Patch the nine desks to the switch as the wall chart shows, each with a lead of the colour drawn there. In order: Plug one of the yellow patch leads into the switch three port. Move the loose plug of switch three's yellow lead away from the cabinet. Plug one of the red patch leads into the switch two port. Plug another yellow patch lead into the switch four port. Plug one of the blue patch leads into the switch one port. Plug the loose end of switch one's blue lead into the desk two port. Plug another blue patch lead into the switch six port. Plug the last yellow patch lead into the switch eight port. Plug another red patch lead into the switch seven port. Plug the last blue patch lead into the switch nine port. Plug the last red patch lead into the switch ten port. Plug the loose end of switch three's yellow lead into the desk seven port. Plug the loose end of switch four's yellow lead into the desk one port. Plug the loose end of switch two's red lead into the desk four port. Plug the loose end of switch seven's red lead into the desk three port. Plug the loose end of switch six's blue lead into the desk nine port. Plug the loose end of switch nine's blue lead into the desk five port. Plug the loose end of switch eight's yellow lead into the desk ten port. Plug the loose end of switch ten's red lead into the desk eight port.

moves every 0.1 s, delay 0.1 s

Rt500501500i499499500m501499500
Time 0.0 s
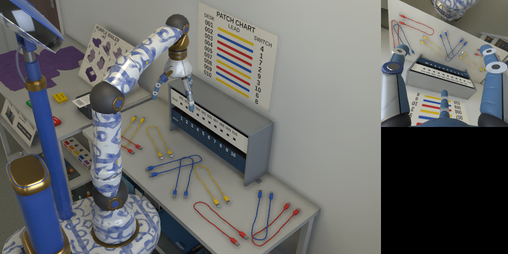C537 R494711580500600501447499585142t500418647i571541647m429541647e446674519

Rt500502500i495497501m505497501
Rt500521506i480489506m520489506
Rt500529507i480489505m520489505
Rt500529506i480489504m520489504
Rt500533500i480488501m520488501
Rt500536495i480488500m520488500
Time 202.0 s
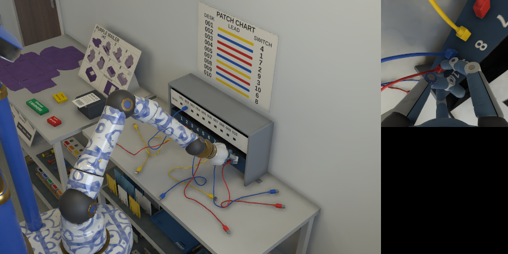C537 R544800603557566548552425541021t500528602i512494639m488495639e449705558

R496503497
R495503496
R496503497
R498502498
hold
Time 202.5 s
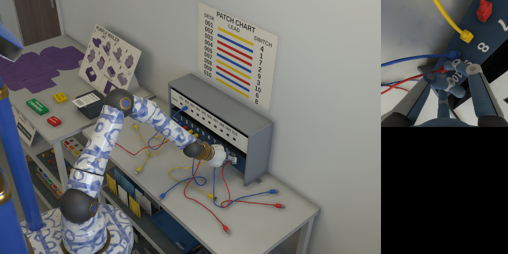C537 R542801601558566548551425541019t500528602i512501642m487502643e447704559

hold
Rt500500501i500502498m500502498
Ri508505499m492505499
Rt500500499
Rt500500498i508504498m492504498
Ri510506501m494504501
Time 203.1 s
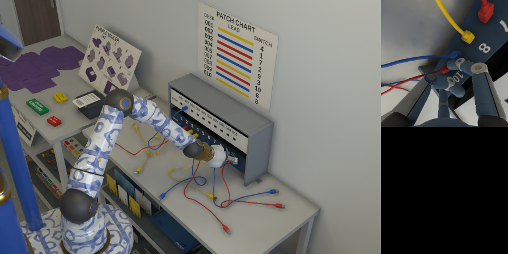C537 R542801601558566548551425541028t500528602i517505641m481507642e447705559

Ri512508502m498502501
Ri512508504m500501502
Rt500500501i508504504m501499501
Ri503500504m501499501
Rt500500502i499495503
Ri497492502
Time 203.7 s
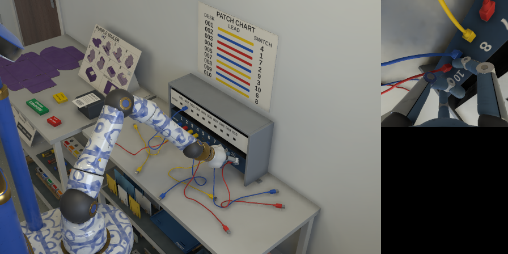C537 R542801601558566548552425541036t500528601i524512643m478509643e447704559

Ri496489500
R499499499i496489498
R493492495i499491496
R486484491500501500500i504498497
R476478487500507501500i503506499m501501501
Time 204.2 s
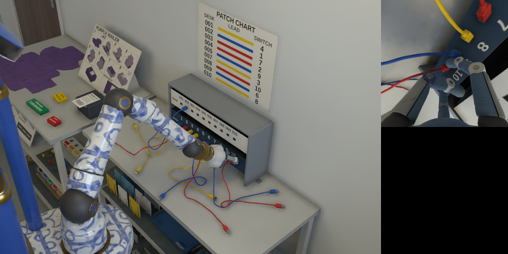C537 R541800600558566549551425541030t500528603i518500643m479508643e446703558

R468478486499515502500i501509504m502501502
R463484490498523503500i498508505
R460493495498529503500i498505504m502501502
R460498497498531504500
R461498498498532504500i499501501
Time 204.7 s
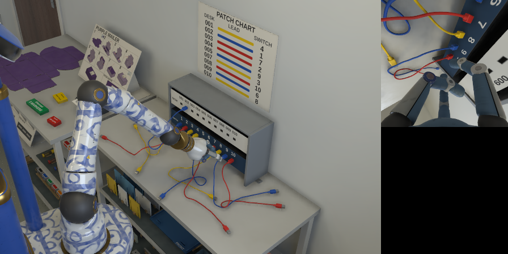C537 R524791594567568528564427524032t500528603i519509646m480510646e425694555

R463498499499533504500e465512509
R462498502499533504500e474513509
R463499504499532504500m501500500e482515512
R464499508500532504500e489518515
R466499513500532504500e496521518
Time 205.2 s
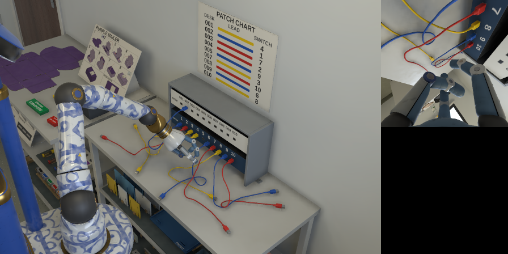C537 R504790593566574488572433484031t500528603i518510647m481510646e407700560

R465500517501532504500e502524520
R466500518501532503500e507525519
R467500517502532503500e511526519
R467500517503532503500
R468500517503532503500
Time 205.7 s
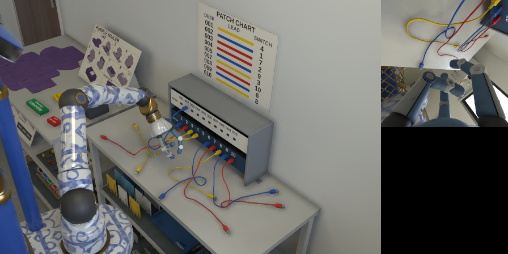C537 R485790600545578457555438444031t500528603i518510647m482510646e408712569

R468500517503532503500
R468500517503532503500
R468500516503532502500
R469500515503532501500
R469500515504532501500
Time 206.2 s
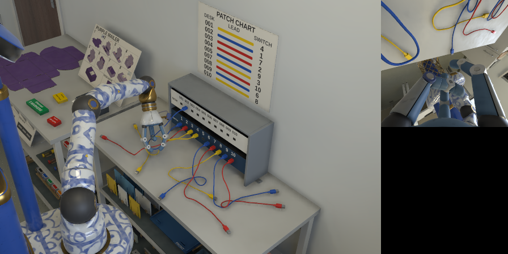C537 R467790608512583445516444419031t500528603i518510647m482510646e416722575

R470503514504532501500
R476513511504530501500
R484526508503526500500
R492537504502516500500
R498542501501507500500
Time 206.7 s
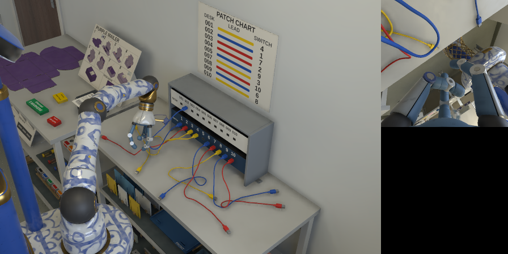C537 R452796615484586452471450419031t500528603i518510647m482510646e420726577

R500537500
R500528500
R500515500
hold
hold
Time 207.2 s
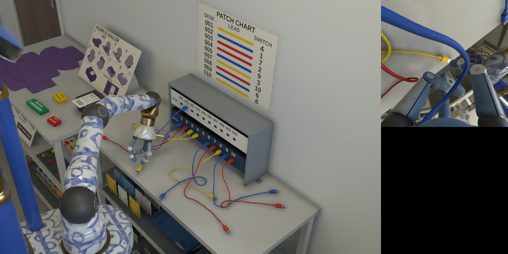C537 R451812615481587454466450420031t500528603i518510647m482510646e420733580

hold
R500505498
R501510495500499500500
R501514495
R501516496
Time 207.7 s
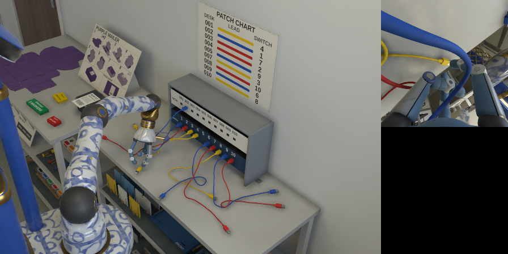C537 R452815614481587454467450420031t500528603i518510647m482510646e420733580

R500513498
R500508500
R500504500
hold
hold
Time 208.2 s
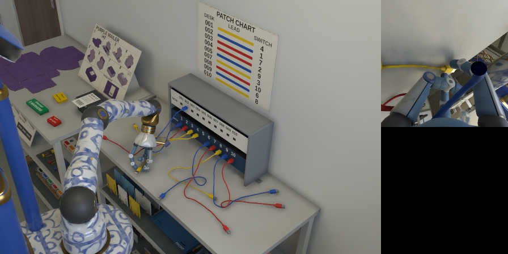C537 R452820613481587454467450420031t500528603i518510647m482510646e420736580

hold
Ri494497501m506497501
Ri487493493m513493493
Ri487493493m513492493
Ri487493493m513493493
Ri486496492m514495492
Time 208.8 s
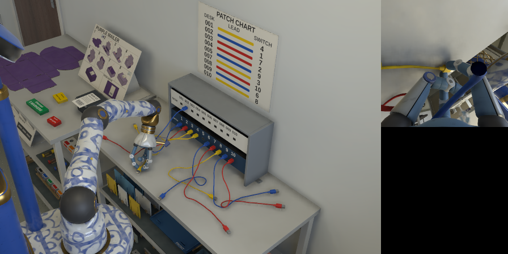C537 R452820613481587454467450420021t500528603i513504644m487504644e420736580

Ri485498492m515498492
hold
Rt500500498i485500493
Rt500499497
hold
hold
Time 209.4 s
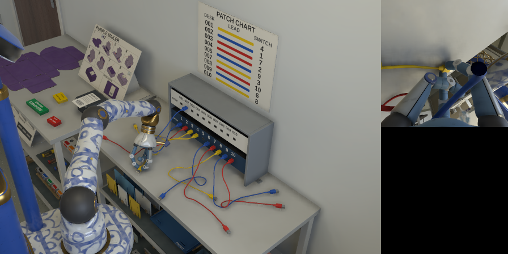C537 R452820613481587454467450420020t500528601i512503643m488503643e420736580

hold
R498488497
R497476494500499500500e490484496
R500467486500493500500
R505465480500486500500
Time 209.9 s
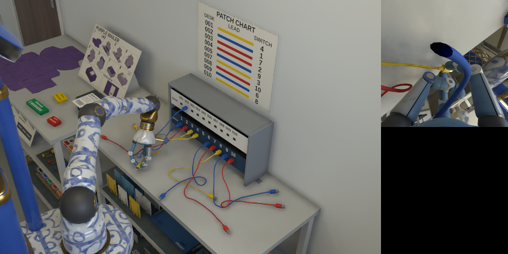C537 R451814611482587454468450419019t500527600i512503643m488503643e418732579

R511473474499477500500
R516484471499471500500
R520491470499468500500
R521493470499467500500
R521493474499467499500
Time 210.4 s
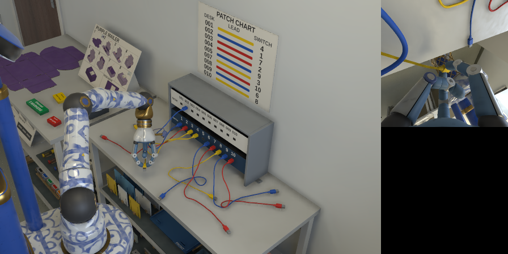C537 R460803597504587450508450414019t500527600i512503643m488503643e409717573

R522491479500467499500
R523488488500467499500
R525485496500467499500
R526482505500467499500
R527481510500467499500
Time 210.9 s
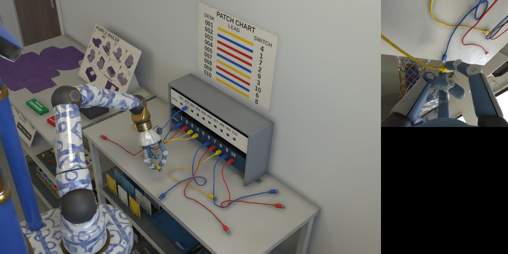C537 R473797590532587462555450433019t500527600i512503643m488503643e404705563

R527480513500467499500
R527480513500467499500
R527480512500468499500
R528480512500468499500
R528479513500468499500
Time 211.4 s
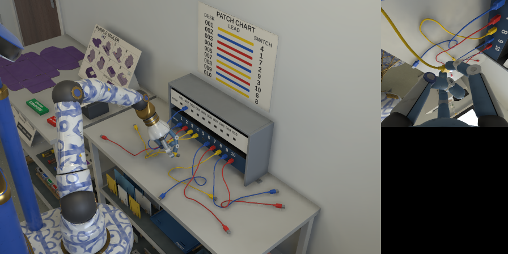C537 R488786598549586487583449477019t500527600i512503643m488503643e408694554

R527479512501468500500
R528480512501468500500
R529480512501468500500
R529480513501468500500
R529481514501468500500
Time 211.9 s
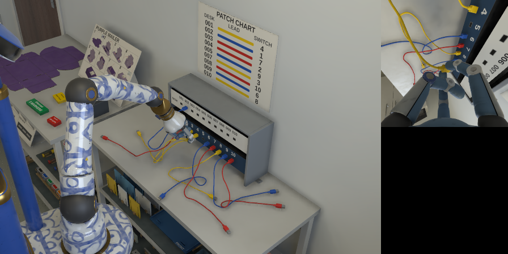C537 R503776606548586517582449527019t500527600i512504643m488503643e422685542

R532488517501473500500
R533496520501479500500
R527505519501488500500
R519510515501495500500
R509508509
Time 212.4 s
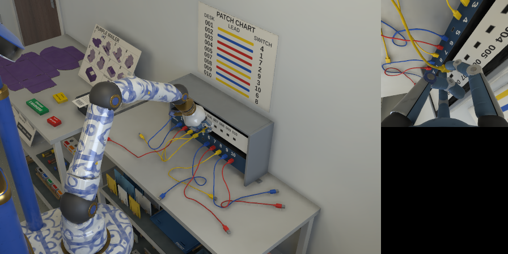C537 R518773616539586534566448555019t500527600i512504643m488503643e441686539

hold
R500500499
hold
Rt500501502
R501500501t500501503
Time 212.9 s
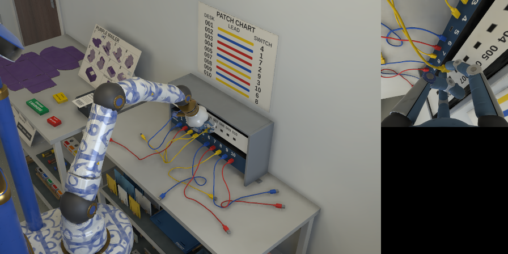C537 R519774617539586534565448555019t500527600i512504643m488503643e443688541

R503499503499500500500
R505500504498500500500t500500499
R505500504498501500500
R505499503
R505499503
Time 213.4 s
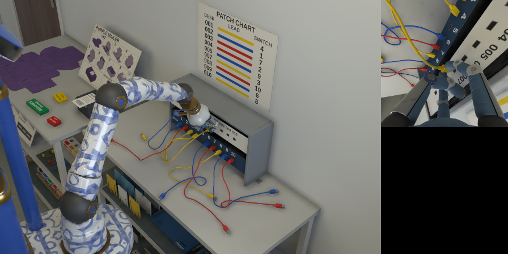C537 R521774619539586532566449556020t500528601i512504643m488503643e444690543

R506500504
R506499505
R505499504
hold
hold
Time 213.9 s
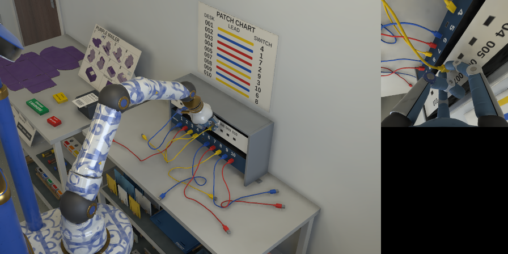C537 R524774621539586532566450556019t500528601i512503643m488502643e446692545

hold
Ri487500496m513500496
Rt500500499i482495489m518496490
hold
R501501500
Rt500500501i482498490m517498491
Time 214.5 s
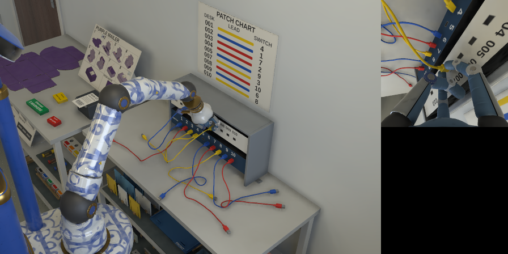C537 R524774621539586532566449556019t500528600i513501643m488500642e446692545

hold
Rt500500502
hold
hold
hold
hold
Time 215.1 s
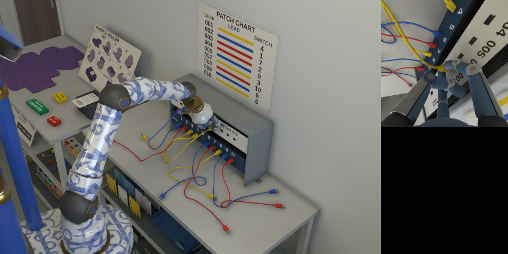C537 R524774621539586532566449556019t500528602i512500642m488500642e446692545

hold
R502501502503500496500
R504502503506500492500
R505502504509500489500
R506502504511500487500
R506501505510500487500
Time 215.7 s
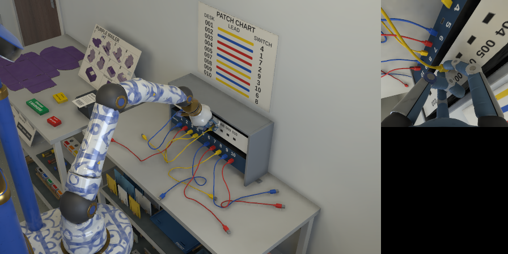C537 R525774622547579539560439551019t500528602i512498641m488498641e444691545

R507501506509500489500
R509500507506499493500
R509500507
hold
hold
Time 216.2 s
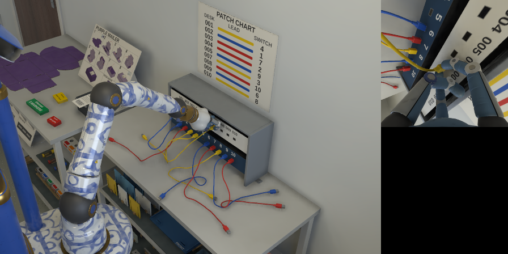C537 R527774624558566548550425543021t500528602i512494639m488494639e440690545

R503502502
R499503499
R496503497
R495503496
R496502497
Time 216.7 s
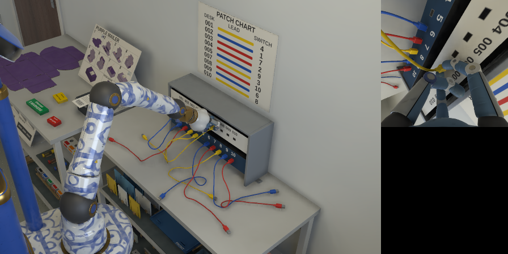C537 R526774623558565549549424543019t500528602i512497641m488497641e439689545

hold
hold
hold
Rt500500499i501502498m500502498
Rt500500498i508505499m492505499
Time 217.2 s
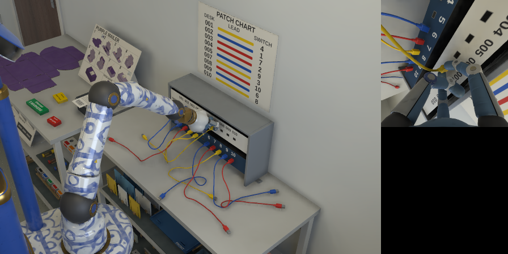C537 R525774622558565549549424543019t500528602i512501642m488501642e439689545

hold
Ri508504498m492504498
Rt500500501i506505502m493506502
R501500500i501504504m499505504
Ri496502503m504503503
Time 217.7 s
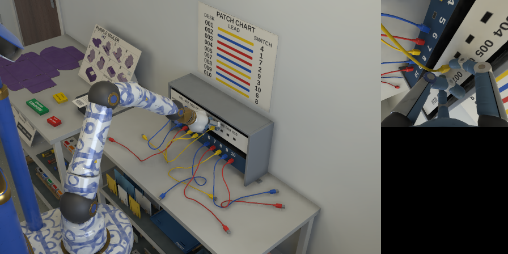C537 R525775622558565549550424543034t500528601i522508641m478508642e438689545

Rt500500502i496501503m504501503
Ri498501502m505501502
Rm507501502
Ri500502503m507502502
Ri500503504m505503503
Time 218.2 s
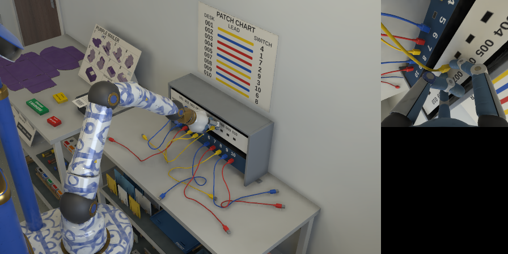C537 R525775622558565549550424543028t500528603i518509645m485509646e439689545

R500499500m499505503
R495492497i501505503m494506502
R489484494i501506501m493506499
R477478495499496501500i501504498m491503498
R468478500498491502500i500499498m497499498
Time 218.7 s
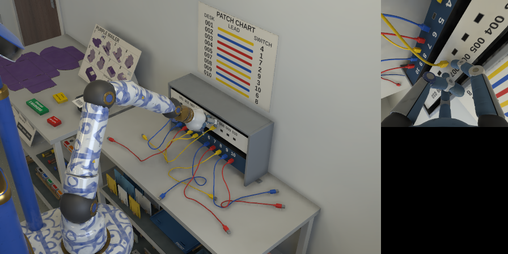C537 R521770620558565549549424543033t500528603i518514649m482514648e436687542

R462486512497486502500i500497498m500497499
R473495514498489502500m503497500
R490500507499495501500
R499500501i500499500
hold
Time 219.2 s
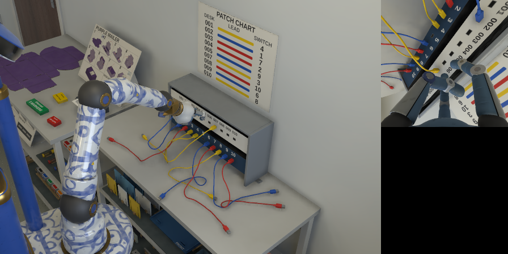C537 R509765624548568555543427553032t500528603i518511647m481511647e434682534

R492500506499496501500
R467501525497483503500
R447500540495473504500
R444499541495472503500
R449501537495474503500
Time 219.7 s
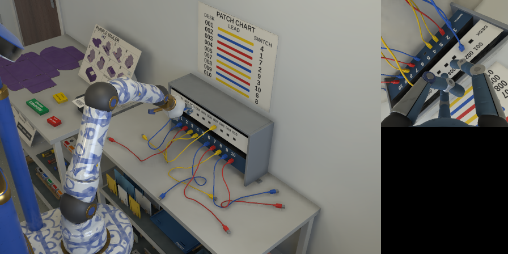C537 R493766635530573561530432566031t500528603i519511647m482511647e439682532

R454504535495475502500
R457510534495475502500
R460522531494474502500
R466535527494474501500
R473545522495475500500
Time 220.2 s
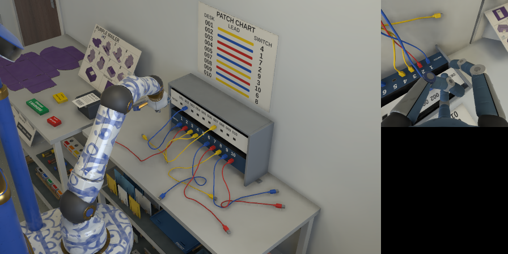C537 R468773653499580560498440580031t500528603i519511647m482511647e449690540

R478550518495476500500
R480552516495476500500
R481551516496478499500
R483546513497481499500
R487539509498486499500
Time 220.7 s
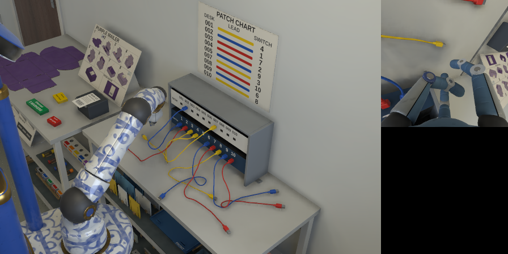C537 R456800662477586546462448577031t500528603i519511647m482511647e460711556

R494531505499492499500
R497523502
R499511500
hold
R501499500
